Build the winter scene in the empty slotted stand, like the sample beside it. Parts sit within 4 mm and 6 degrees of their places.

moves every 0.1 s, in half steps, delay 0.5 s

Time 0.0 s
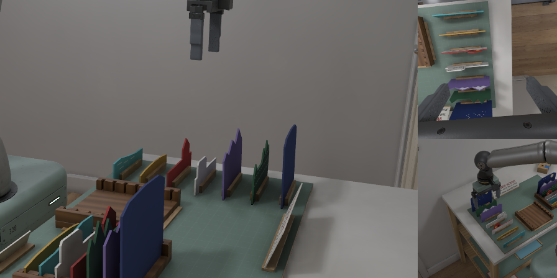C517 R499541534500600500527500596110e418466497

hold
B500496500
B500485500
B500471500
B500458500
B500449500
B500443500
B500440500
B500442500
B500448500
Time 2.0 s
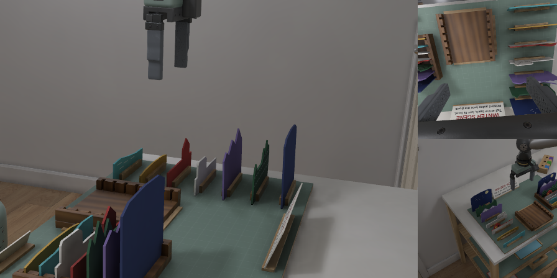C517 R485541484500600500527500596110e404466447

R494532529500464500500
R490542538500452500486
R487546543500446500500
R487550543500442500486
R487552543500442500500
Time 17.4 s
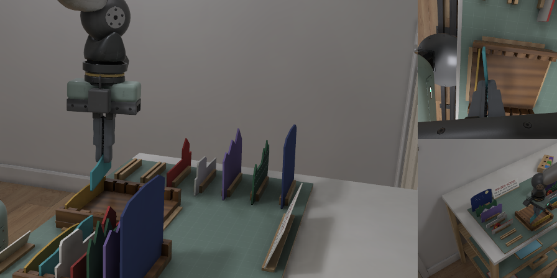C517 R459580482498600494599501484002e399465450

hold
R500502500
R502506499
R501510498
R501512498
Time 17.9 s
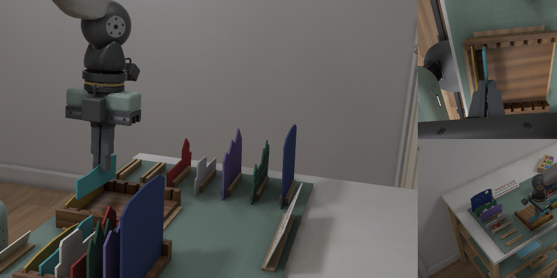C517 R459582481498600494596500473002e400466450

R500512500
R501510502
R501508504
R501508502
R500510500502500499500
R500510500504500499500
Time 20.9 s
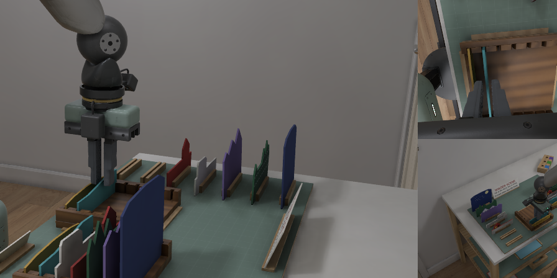C517 R459585481500600500596500473012e400466449

R581496573
R583504572
R582508570
R582516569
R575524566
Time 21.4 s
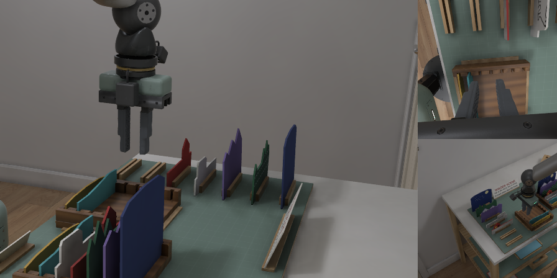C517 R475576495500600500596500473024e412469453

R560532552
R541536534
R519540517
R505536505
R500520500
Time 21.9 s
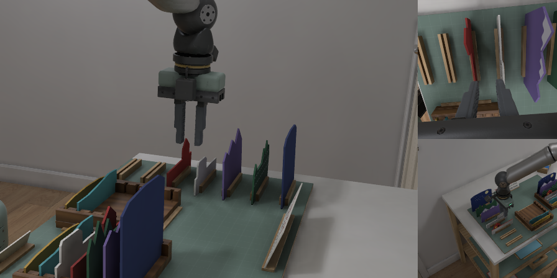C517 R499581515500600500596500473024e434480464

hold
hold
R498508501
R498516501
R498522501
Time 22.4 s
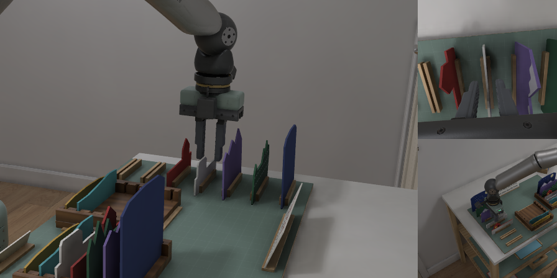C517 R503589519500600500596500473024e441487469

R500522500500500500490
R500516500
R500508500
hold
hold
R500500500500500500486
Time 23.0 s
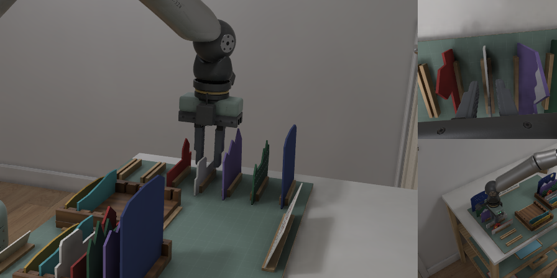C517 R503593519500600500596500473023e442488470

hold
hold
hold
hold
R500484500
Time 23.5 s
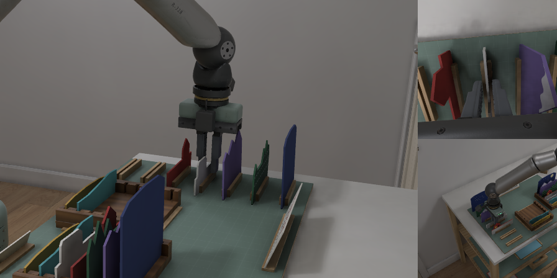C517 R503594519500600500596500473003e442488470

R498468499
R488456487
R476454474
R456458454498500501500
R440468440497500503500
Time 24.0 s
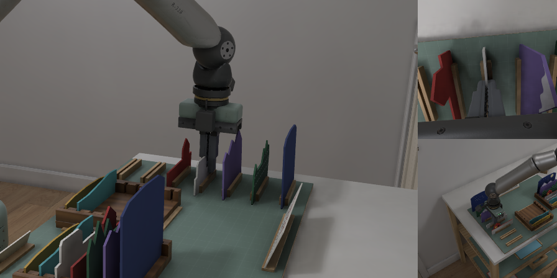C517 R503594519500600500596500473003e442488470

R434478433497500503500
R433486432496500501500
R432492430496500501500
R431496430496500501500
R431500430497500503500
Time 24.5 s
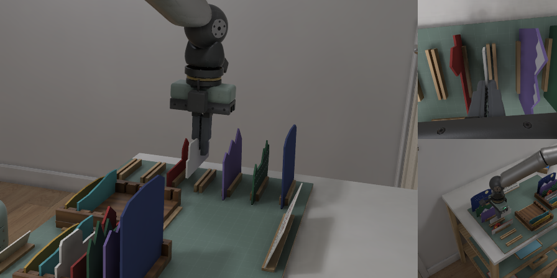C517 R494582510500600499596500473003e431478463

R433502432495500504500
R443506439
R453510451
R471516471498500501500
R487518489
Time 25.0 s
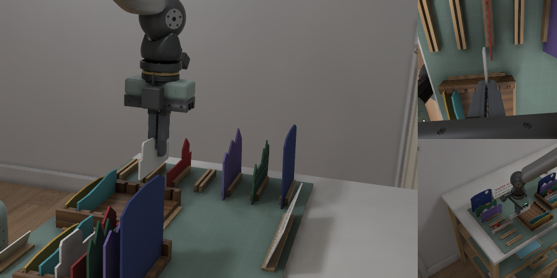C517 R475580490499600496596500473002e412469454

R498514499
hold
hold
hold
R499502498
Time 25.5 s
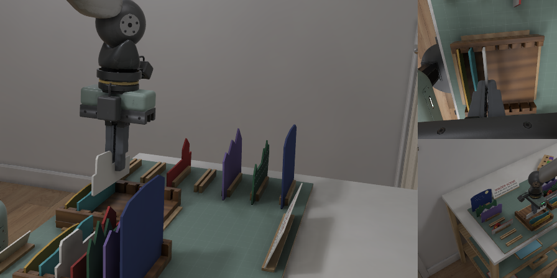C517 R464582480498600494596500473002e404466451

R501506498
R501510498
R501512498
R500510500
R501510502
R501510504
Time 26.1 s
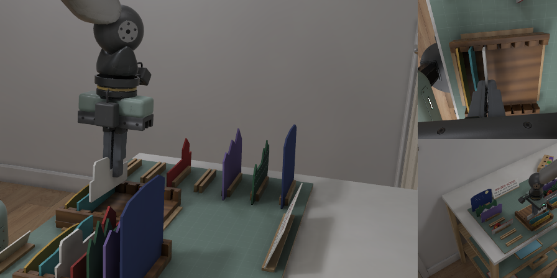C517 R464584479498600494596500473002e405467451

R501510502
R500508500502500499500
R499510498504500499500
R499510498506500498500
R499508498508500498500
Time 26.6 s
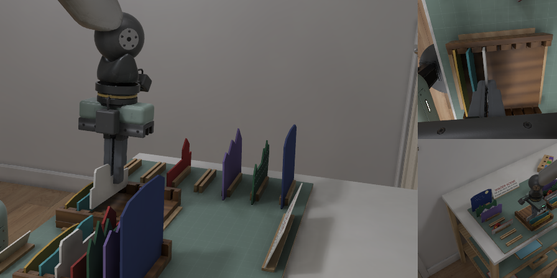C517 R464587479498600494596500473002e407467452

R499508498506500498500
R500508500504500499500
R500508500
hold
hold
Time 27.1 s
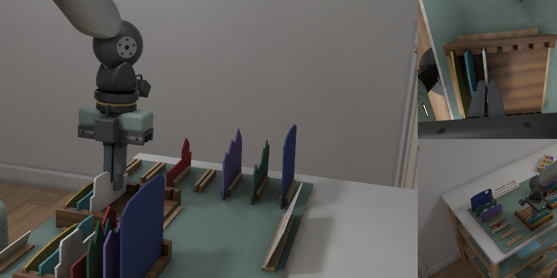C517 R464590479499600498596500473002e408467451

R500500500
hold
hold
hold
R500500500500500500510
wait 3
R500498500
R500486500
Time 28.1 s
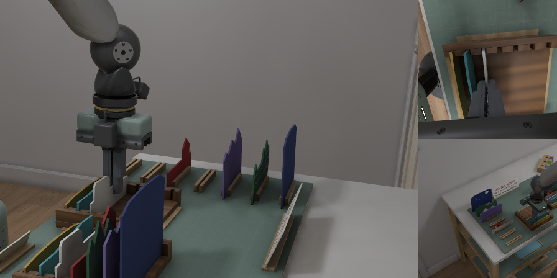C517 R464591479499600500596500473004e408467451

R500470500
R500456500
R504450505500500500512
R513460523
R528474546
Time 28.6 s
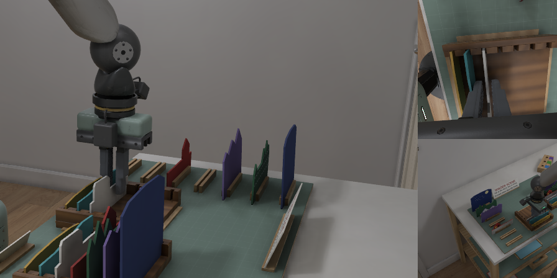C517 R464590479499600500596500473012e407467451

R542482567
R550486582
R553492585
R553496587
R552498589
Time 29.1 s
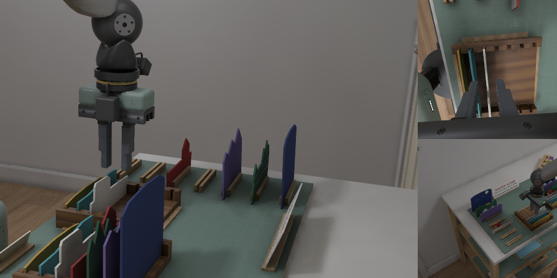C517 R466579483500600500596500473024e403466450

R551500587
R547502578
R541506565
R526512542
R511518518501500498500
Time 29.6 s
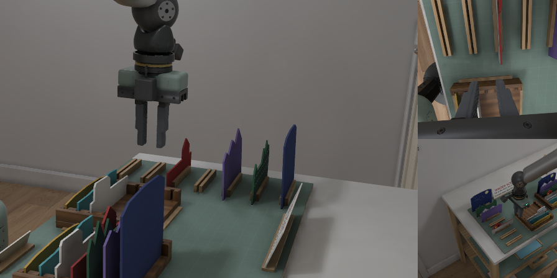C517 R482576508499600500596501473024e420472460

R503512503
R500506500
hold
R500500500
R500500500
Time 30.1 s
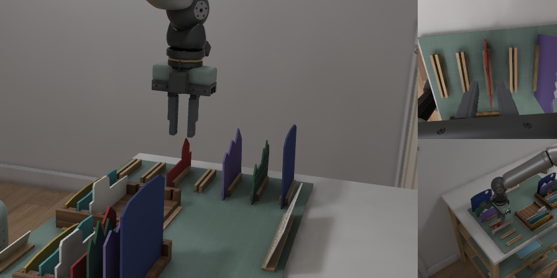C517 R490579522500600500596500473024e430480468

R498510501
R498524501
R498540501
R500552500
R500544500
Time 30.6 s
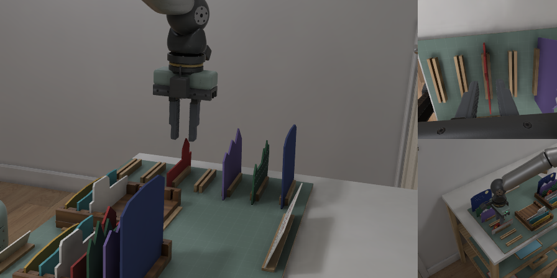C517 R490580522500600500596500473024e431480468

R500530500500500500490
R500516500
R500510500
R500506500
hold
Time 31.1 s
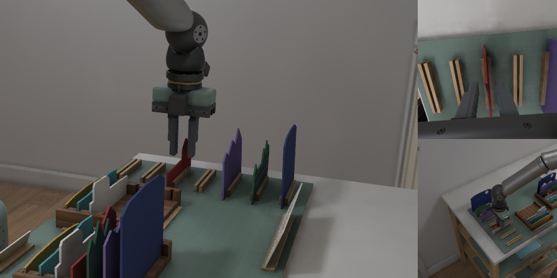C517 R490591522500600500596500473024e434483471

hold
R500500500500500500486
hold
hold
hold
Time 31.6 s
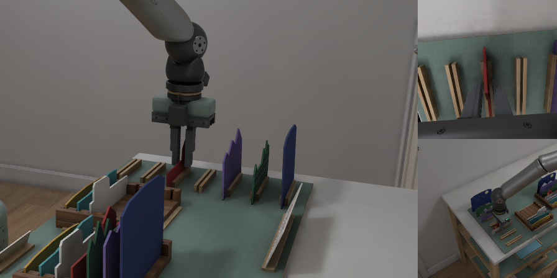C517 R490593522500600500596500473014e435483471

hold
hold
hold
R499482498
R497464497
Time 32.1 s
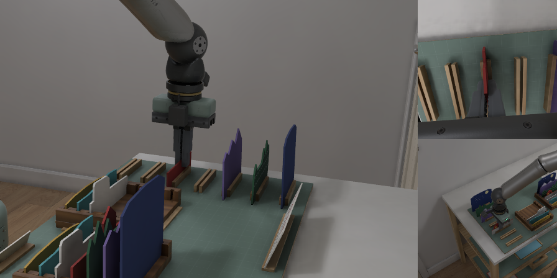C517 R490593522500600500596500473003e435484471

R491452482
R483450461498500501500
R470458436
R460470418497500503500
R455480407495500504500
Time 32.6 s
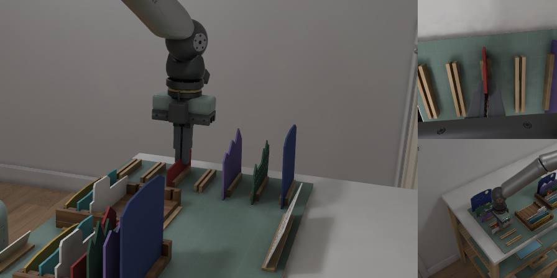C517 R490588522500600500596500473003e433482470

R455488407494500502500
R455496407
R456502409496500501500
R460506416495500504500
R468510430
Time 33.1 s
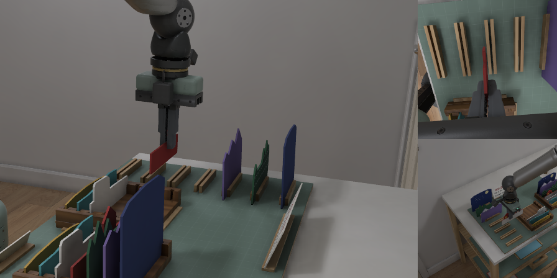C517 R480579501499600497596500473003e420472460

R480516458
R491518482498502501500
R498514494
hold
hold
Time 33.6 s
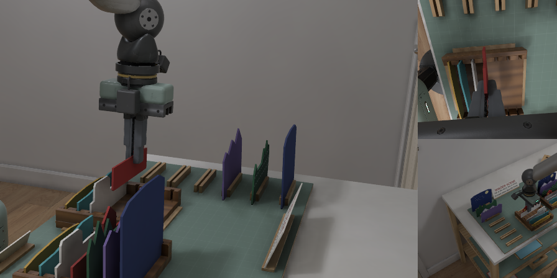C517 R470580479498600495596501473003e406467451

hold
R501502502
R502506499499498498500
R502510499
R502510499500500500500
R500510500
R501510502
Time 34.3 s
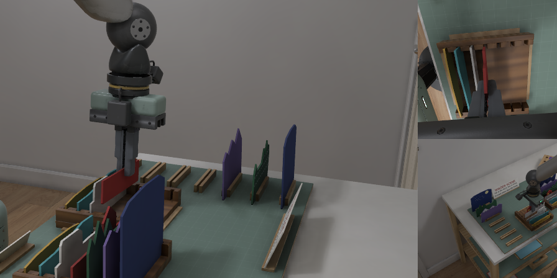C517 R469583478498600494596501473003e407467451

R501510502
R501510502
R500510500502500499500
R500508500506500498500
R499508498508500498500
